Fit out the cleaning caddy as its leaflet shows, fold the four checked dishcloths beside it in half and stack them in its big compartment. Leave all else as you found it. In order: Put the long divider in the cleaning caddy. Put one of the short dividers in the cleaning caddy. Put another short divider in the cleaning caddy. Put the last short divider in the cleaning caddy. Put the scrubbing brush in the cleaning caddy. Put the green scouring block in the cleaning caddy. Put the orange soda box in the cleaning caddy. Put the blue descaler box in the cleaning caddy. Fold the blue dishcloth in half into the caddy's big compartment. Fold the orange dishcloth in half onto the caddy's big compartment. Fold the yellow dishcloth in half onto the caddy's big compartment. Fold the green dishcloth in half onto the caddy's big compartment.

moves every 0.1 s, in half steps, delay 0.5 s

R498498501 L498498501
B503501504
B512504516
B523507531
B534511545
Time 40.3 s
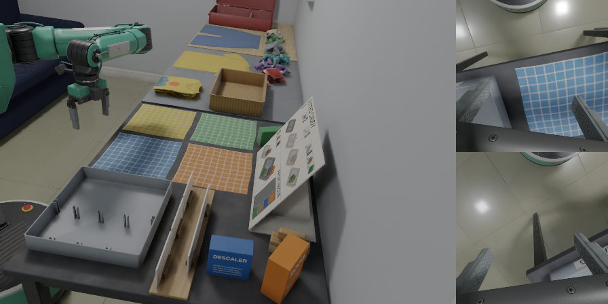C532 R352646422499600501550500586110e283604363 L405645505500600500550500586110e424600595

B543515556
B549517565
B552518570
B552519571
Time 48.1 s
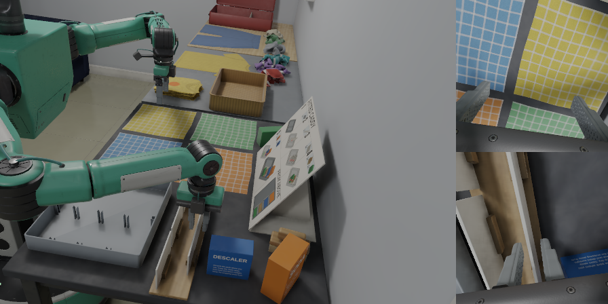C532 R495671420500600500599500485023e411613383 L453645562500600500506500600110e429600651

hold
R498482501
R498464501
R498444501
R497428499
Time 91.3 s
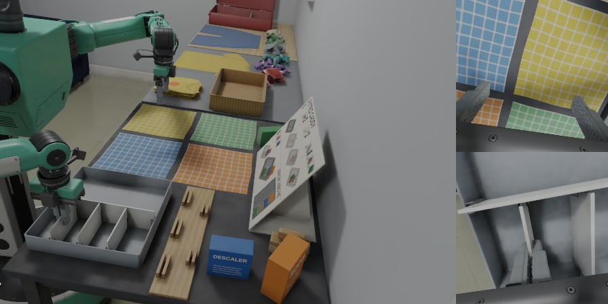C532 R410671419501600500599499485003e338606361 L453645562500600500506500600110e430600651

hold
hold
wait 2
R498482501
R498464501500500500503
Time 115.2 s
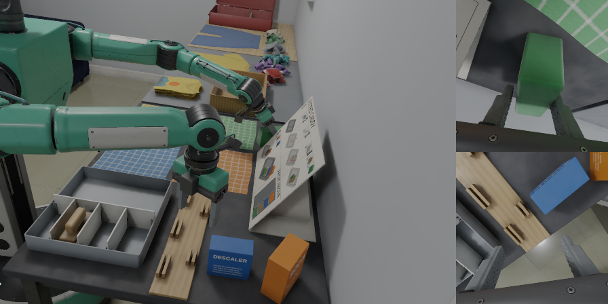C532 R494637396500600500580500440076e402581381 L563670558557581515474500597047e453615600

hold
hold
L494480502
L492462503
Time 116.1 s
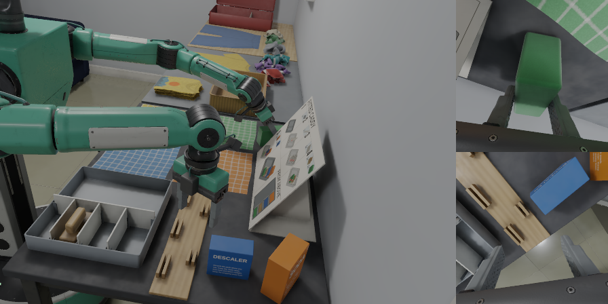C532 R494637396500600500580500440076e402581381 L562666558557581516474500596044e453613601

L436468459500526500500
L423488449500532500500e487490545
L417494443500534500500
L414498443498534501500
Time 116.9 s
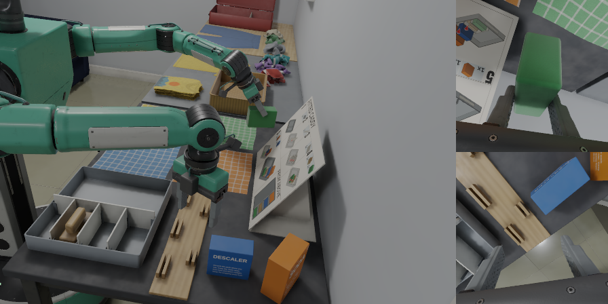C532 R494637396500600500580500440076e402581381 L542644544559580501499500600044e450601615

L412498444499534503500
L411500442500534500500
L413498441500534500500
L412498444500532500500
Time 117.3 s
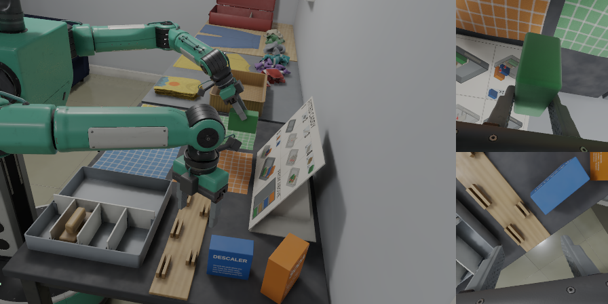C532 R494637396500600500580500440076e402581381 L526644533558581488520500598044e448601621

L411498442500532500500e503496491
L411498442501534502500
L413496441499534503500
L417496440498530501500
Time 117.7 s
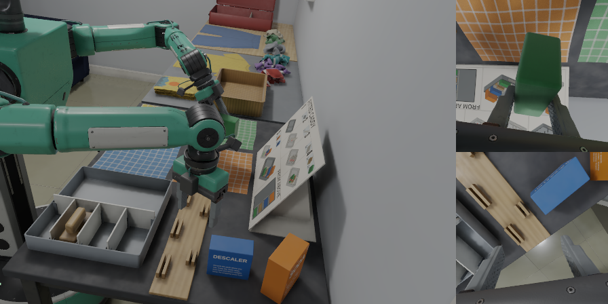C532 R494637396500600500580500440076e402581381 L505643519552581473547500588044e448601622

L420500436500528500500
L423500431500526500500e515496451
L424500429500524500500
L426498427500524500500
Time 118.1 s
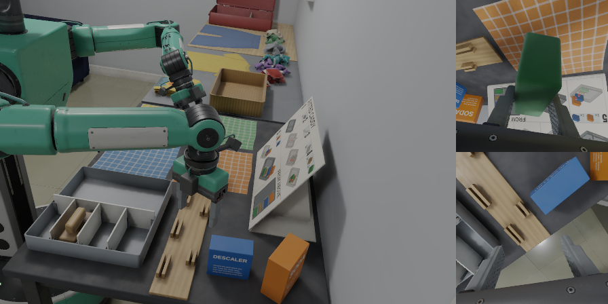C532 R494637396500600500580500440076e402581381 L486643505544581461567500574044e449601619

L427500429500524500500
L428498431498524501500
L425498430498524501500e509500435
L425498430500524500500e506494428
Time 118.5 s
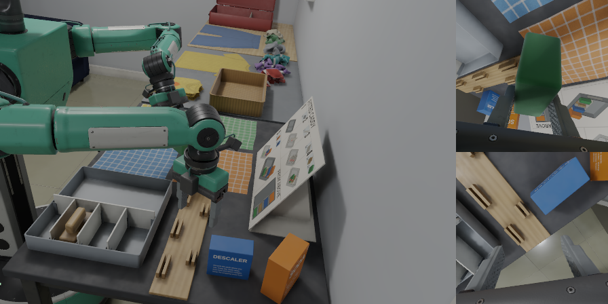C532 R494637396500600500580500440076e402581381 L470643490536581454580500560044e451600610

L427500429500524500500
L427500429500524500500
L425498430500524500500
L425498430500524500500
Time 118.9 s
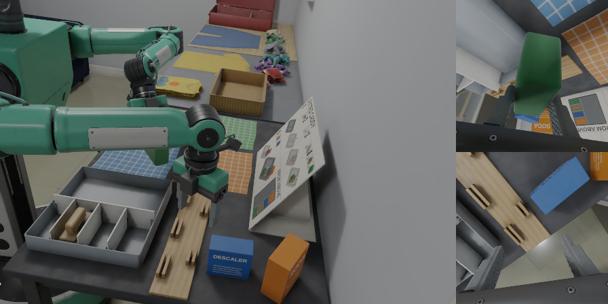C532 R494637396500600500580500440076e402581381 L456643476527581448588500547044e454600596

L425498430498524501500
L425498430498524501500e489502425
L426500432499524498500
L426500432499524498500
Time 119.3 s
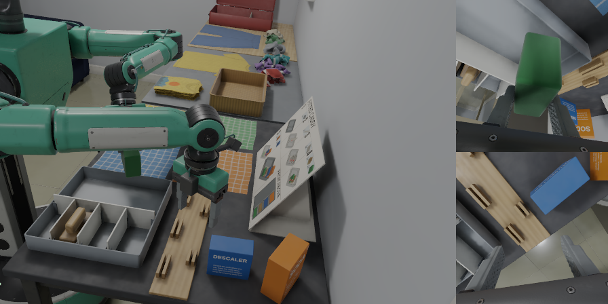C532 R494637396500600500580500440076e402581381 L438644458517581444596500528044e454600580

L425498430500524500500
L425498430500524500500
L427498434498524501500
L432500440498524501500e472506434
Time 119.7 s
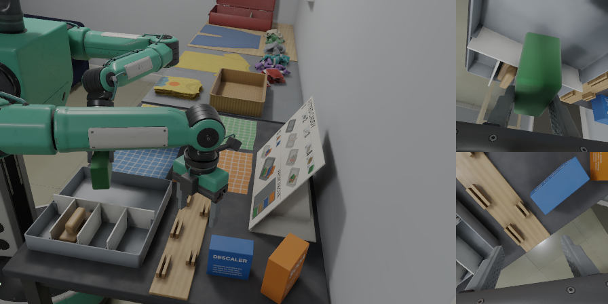C532 R494637396500600500580500440076e402581381 L423644442506581442599500511044e452600563

L443504449500520500500
L463516467499512498500
L481522484
L493516497
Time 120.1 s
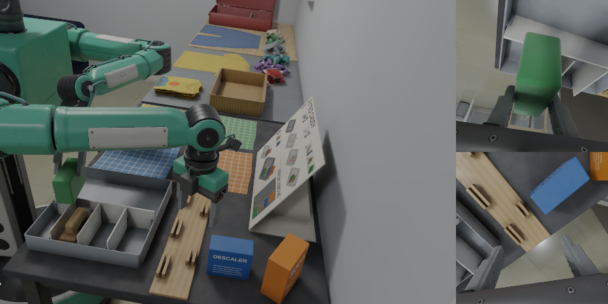C532 R494637396500600500580500440076e403581381 L409644429497581442600500495044e446602546

hold
hold
hold
L500500500
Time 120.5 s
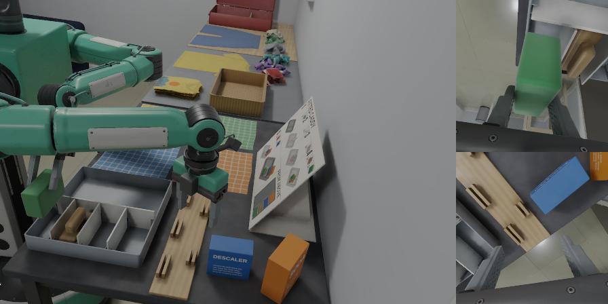C532 R494637396500600500580500440076e403581381 L400648420491581442599500485044e442604537

L503504498
L507506495
L509508496500498500500
L508514497
L503518498
L502516499
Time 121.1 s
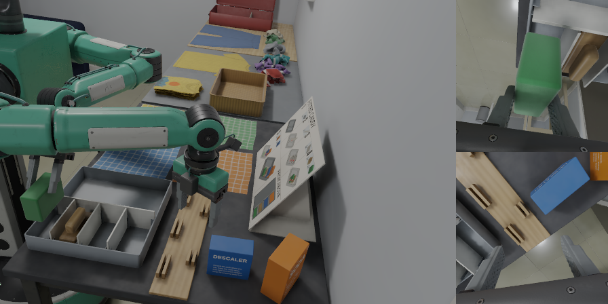C532 R494637396500600500580500440076e403581381 L401648420491581442599500485044e442605537

L500514500
L498512501
L499508503
L499504503
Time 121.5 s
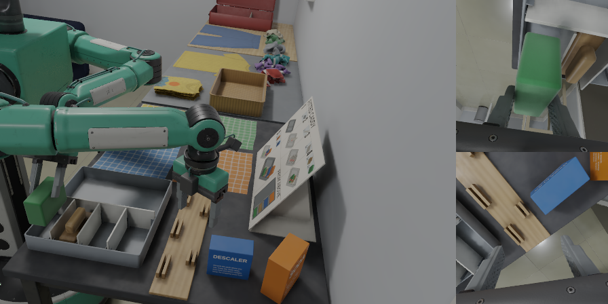C532 R494637396500600500580500440076e403581381 L402651419492581442599500486044e442607536

hold
hold
L498496501
hold
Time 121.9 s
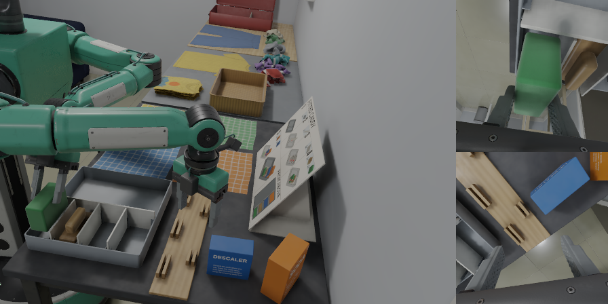C532 R494637396500600500580500440076e403581381 L403655418492581442599500486044e442609536

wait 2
L497502502
L497504502
L498506501
L499508503
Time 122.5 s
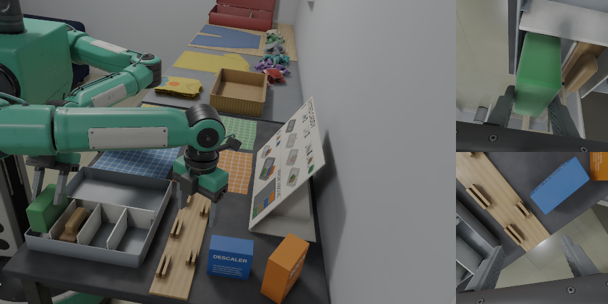C532 R494637396500600500580500440076e403581381 L403655418492581442599500486044e442609536

L499510503
L499510503
L497508502
L497508502
L497510502
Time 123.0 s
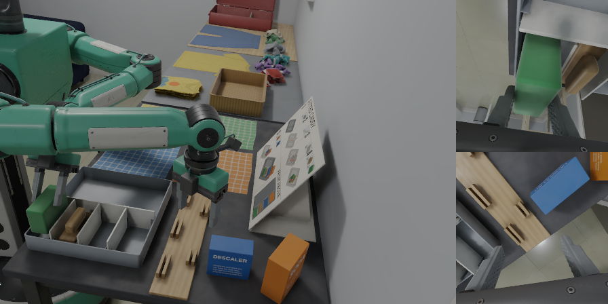C532 R494637396500600500580500440076e403581381 L403657418492581442599500486044e442610536

L499510503
L499508503
L498508501
L498508501
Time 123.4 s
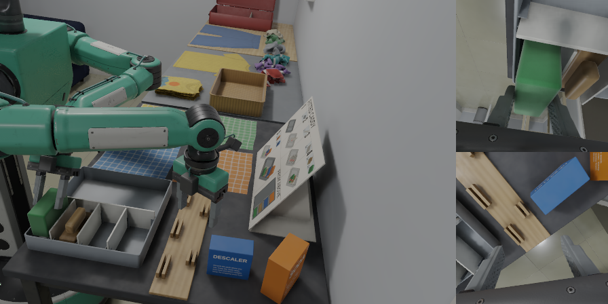C532 R494637396500600500580500440076e403581381 L403659418492581442599500486044e442611536

L498508501
L499510503
L497510502
L497498502
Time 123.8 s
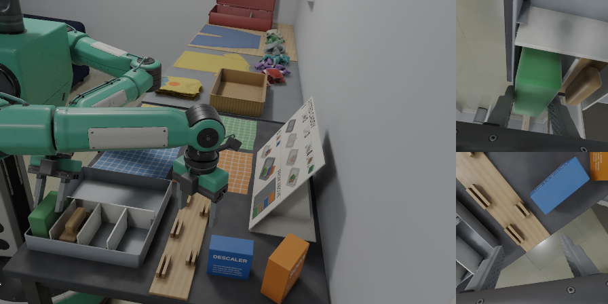C532 R494637396500600500580500440076e403581381 L403662418492581442599500486044e442613536

hold
hold
L498498504
hold
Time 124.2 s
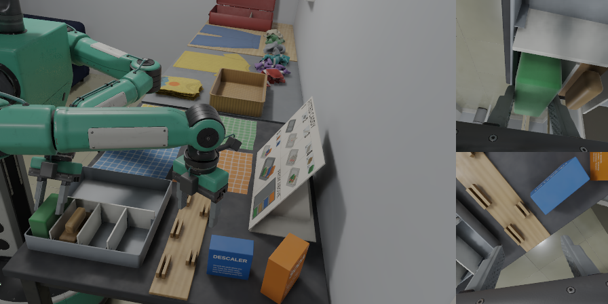C532 R494637396500600500580500440076e403581381 L403663418492581441599499486044e442613536

hold
L497498502
L495498503
L492498503e498518501
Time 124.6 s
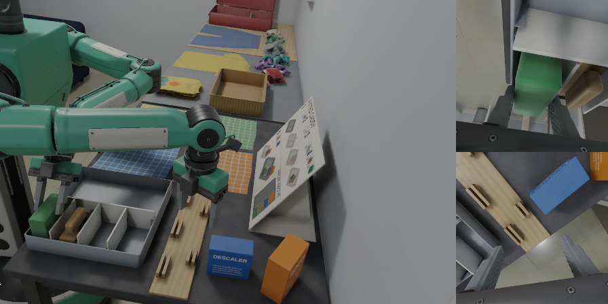C532 R494637396500600500580500440076e403581381 L403663418492581442599500486044e442613536

L492500503e497530499
L495502503e497530499
L497506502
L498506501
L498508501
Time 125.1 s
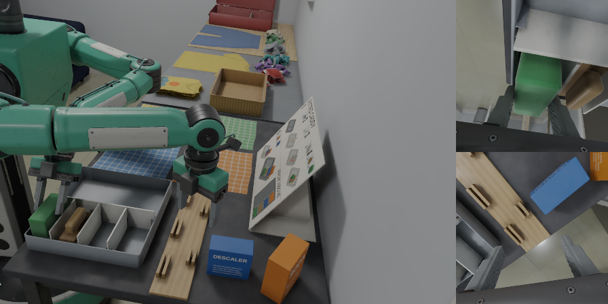C532 R494637396500600500580500440076e403581381 L403663418492581442599500486044e441615536

L497510502
L497510502
L499508503
L499508503
